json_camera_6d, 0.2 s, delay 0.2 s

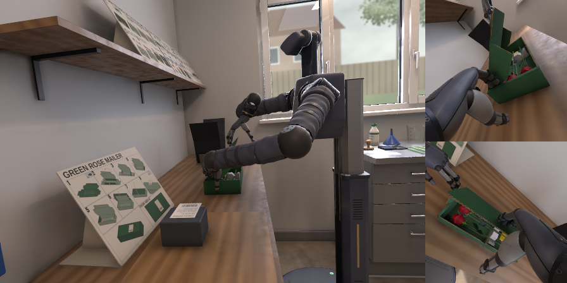R 147 4 1271, 22 97 10, -96 20 17, 96, tips 15 -12 123, 21 106 124, 4 106 125, -12 107 121, -28 105 102. L 14 174 1099, 4 83 55, 10 55 -83, 69, tips 15 -5 125, 24 -89 125, 6 -89 125, -9 -40 66, -22 -39 59. Base. Camera 393, -8 -99 -13
{"right": {"position": [0.147, 0.004, 1.271], "rotation": [-0.148, 0.137, -0.979, -0.964, 0.203, 0.174], "gripper": 0.096, "thumb": [0.015, -0.012, 0.123], "index": [0.021, 0.106, 0.124], "middle": [0.004, 0.106, 0.125], "ring": [-0.012, 0.107, 0.121], "little": [-0.028, 0.105, 0.102]}, "left": {"position": [0.014, 0.174, 1.099], "rotation": [0.994, -0.087, 0.059, 0.097, 0.547, -0.831], "gripper": 0.069, "thumb": [0.015, -0.005, 0.125], "index": [0.024, -0.089, 0.125], "middle": [0.006, -0.089, 0.125], "ring": [-0.009, -0.040, 0.066], "little": [-0.022, -0.039, 0.059]}, "base": [0.000, 0.000, 0.000]}

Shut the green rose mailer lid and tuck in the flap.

{"right": {"position": [0.151, -0.007, 1.269], "rotation": [-0.148, 0.137, -0.980, -0.957, 0.230, 0.177], "gripper": 0.096, "thumb": [0.015, -0.012, 0.123], "index": [0.021, 0.106, 0.124], "middle": [0.004, 0.107, 0.125], "ring": [-0.013, 0.107, 0.122], "little": [-0.028, 0.105, 0.102]}, "left": {"position": [0.046, 0.182, 1.108], "rotation": [0.994, -0.087, 0.059, 0.102, 0.677, -0.729], "gripper": 0.069, "thumb": [0.015, -0.005, 0.125], "index": [0.023, -0.088, 0.126], "middle": [0.006, -0.090, 0.125], "ring": [-0.009, -0.040, 0.066], "little": [-0.021, -0.039, 0.059]}, "base": [0.000, 0.000, 0.000]}
